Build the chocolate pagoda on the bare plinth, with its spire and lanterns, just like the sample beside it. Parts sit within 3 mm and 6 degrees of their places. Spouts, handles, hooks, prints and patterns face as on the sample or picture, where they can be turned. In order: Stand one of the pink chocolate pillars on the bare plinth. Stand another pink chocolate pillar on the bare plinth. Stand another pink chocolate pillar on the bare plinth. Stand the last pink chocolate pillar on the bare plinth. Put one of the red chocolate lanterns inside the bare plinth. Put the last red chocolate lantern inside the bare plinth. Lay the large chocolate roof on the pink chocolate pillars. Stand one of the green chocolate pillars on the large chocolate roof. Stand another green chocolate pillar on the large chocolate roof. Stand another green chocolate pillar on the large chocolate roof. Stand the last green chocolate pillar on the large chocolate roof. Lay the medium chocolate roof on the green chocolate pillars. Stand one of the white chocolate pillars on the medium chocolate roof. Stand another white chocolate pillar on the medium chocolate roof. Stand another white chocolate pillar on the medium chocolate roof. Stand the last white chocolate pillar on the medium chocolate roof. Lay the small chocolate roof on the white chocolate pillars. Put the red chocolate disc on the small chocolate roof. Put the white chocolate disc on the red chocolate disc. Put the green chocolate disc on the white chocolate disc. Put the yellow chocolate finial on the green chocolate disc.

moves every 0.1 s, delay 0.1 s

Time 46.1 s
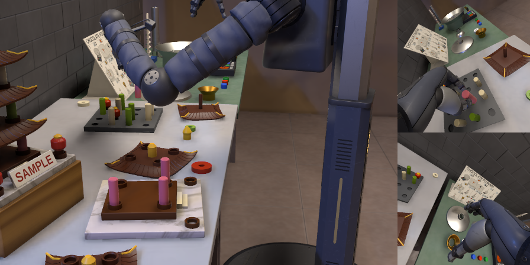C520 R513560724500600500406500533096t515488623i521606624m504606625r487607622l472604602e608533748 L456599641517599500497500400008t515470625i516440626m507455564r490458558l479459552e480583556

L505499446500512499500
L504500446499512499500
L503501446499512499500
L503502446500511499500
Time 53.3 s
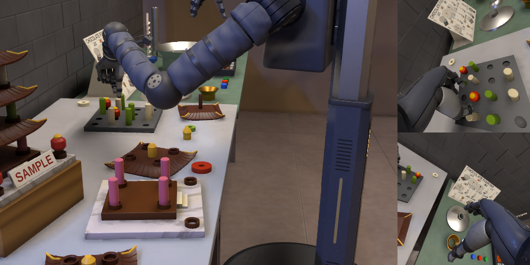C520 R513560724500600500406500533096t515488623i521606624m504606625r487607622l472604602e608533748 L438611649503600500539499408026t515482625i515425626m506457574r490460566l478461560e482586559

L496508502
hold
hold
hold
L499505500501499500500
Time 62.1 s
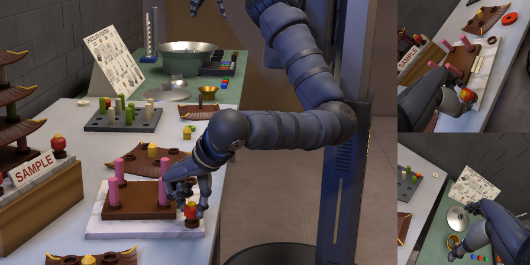C520 R513559724500600500406500533096t515488623i521606624m504606625r487607622l472604602e608533748 L499625479502600501576500435015t515475624i515434625m506456564r490458557l478458552e574590508

L500498500t500503500i500497500
L500494500t500504500i500496500
L500489500t500505500i500494500m500500502r500500502l500501501
L500483500i500495500m500501506r501502503l500502503
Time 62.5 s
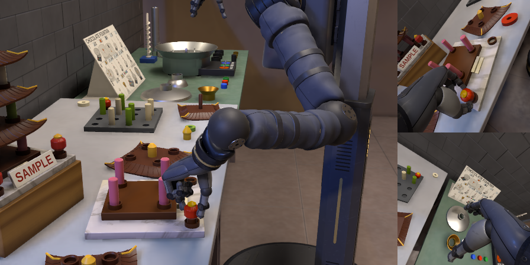C520 R513560724500600500406500533096t515488623i521606624m504606625r487607622l472604602e608533748 L499624479502600502576500435020t515478624i515431625m506456564r490458557l478458552e574590507

L500478502m500501507r500501506l500501502
L497472509m500500506l501502503
L493467519i500499500m500500504r500500504l501501505
L488470532500501500500
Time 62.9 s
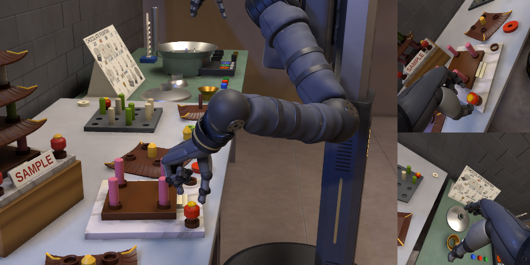C520 R513559724500600500406500533096t515488623i521606624m504606625r487607622l472604602e608533748 L499617480502600501576500435025t515481624i515426625m506457571r490460562l478460554e574588505

L484477543500502500500r500500502
L481485549500502500500m500500501
L481489551501502500500r500500501l500500501
L481492551501503500500
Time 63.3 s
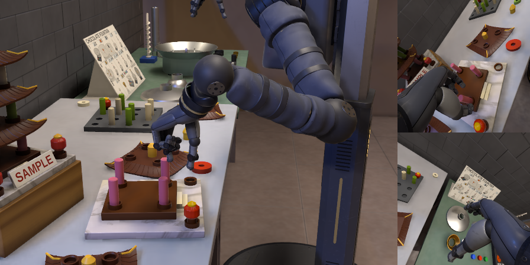C520 R513560724500600500406500533096t515488623i521606624m504606625r487607622l472604602e608533748 L492605497502600500574499433026t515482624i515425625m506457574r490460565l479461559e573589505

L481494551501504500500
L481496551500504501500
L480497551500504501500
L481498551501505500500
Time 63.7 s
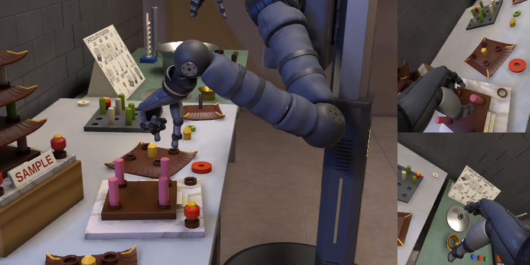C520 R513559724500600500406500533096t515488623i521606624m504606625r487607622l472604602e608533748 L485602516502600501571499430026t515482624i515425625m506457574r490460566l479461560e566591505

L481499552501506500500
L481500552501506501500
L480500551500506501500
L480501551500506501500
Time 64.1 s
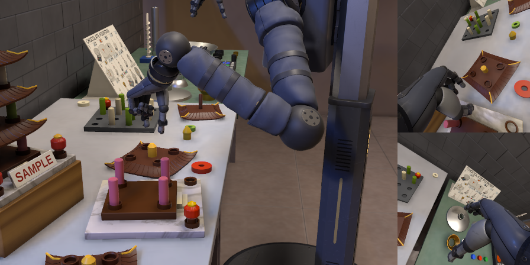C520 R513559724500600500406500533096t515488623i521606624m504606625r487607622l472604602e608533748 L476602541502600501565499424026t515482624i515425625m506457574r490460566l479461560e554591502

L481502552501505500500
L481502552501505500500e455498503
L480502551501505501500e452499509
L480502551501504501500e453501514
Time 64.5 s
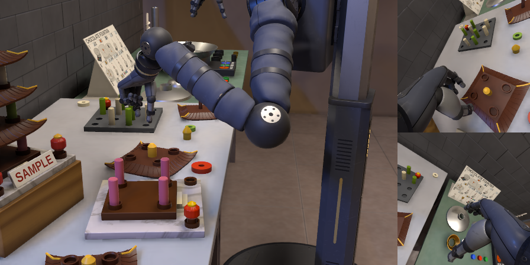C520 R513559724500600500406500533096t515488623i521606624m504606625r487607622l472604602e608533748 L467602563502600500558499419026t515482624i515425625m506457574r490460566l479461560e536589501

L480503552500503501500e453504522
L480503552500503501500e456508531
L480503552e460512538
L481504552501502500500
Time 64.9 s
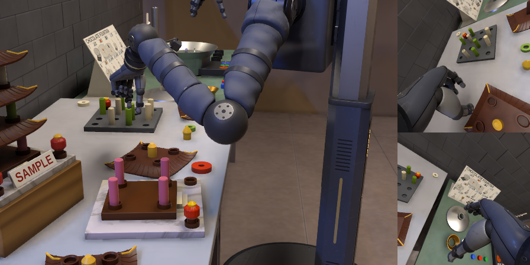C520 R513559724500600500406500533096t515488623i521606624m504606625r487607622l472604602e608533748 L459603585501600500554499416026t515482624i515425625m506457574r490460566l479461560e515590510

L481504552
L480504552501501501500
L480504553
L481505552
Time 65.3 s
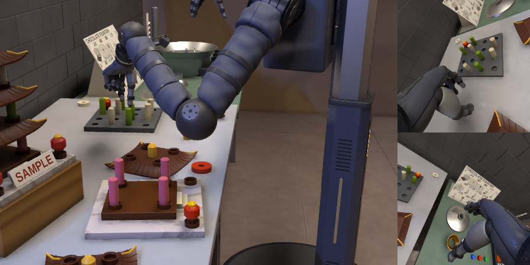C520 R513560724500600500406500533096t515488623i521606624m504606625r487607622l472604602e608533748 L452605604502600500552499415026t515482624i515425625m506457574r490460566l479461560e501594529

L481505552
L481505552
L481505552
L481506552
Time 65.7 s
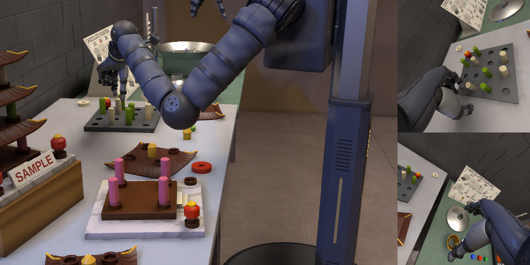C520 R513559724500600500406500533096t515488623i521606624m504606625r487607622l472604602e608533748 L442607629501600500552499415026t515482624i515425625m506457574r490460566l479461560e491595549

L481506552
L482506552
L482506552e487480542
L482507551500500501500e488477541
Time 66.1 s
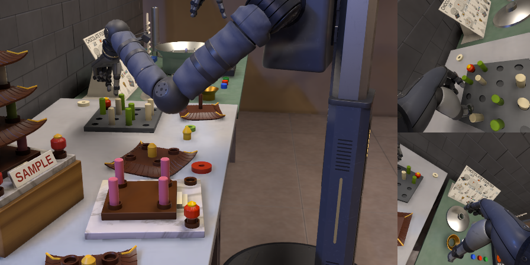C520 R513560724500600500406500533096t515488623i521606624m504606625r487607622l472604602e608533748 L434609651501600500552499415026t515482624i515425625m506457574r490460566l479461560e486590569

L482507548
L486506541
L489505533
L492505522
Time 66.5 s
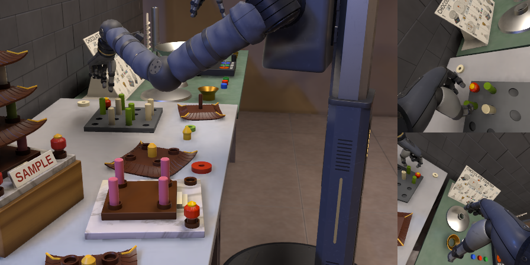C520 R513560724500600500406500533096t515488623i521606624m504606625r487607622l472604602e608533748 L427612671501600499552499415026t515482624i515425625m506457574r490460566l479461560e482581586

L495504513501501500500
L498502506
hold
hold
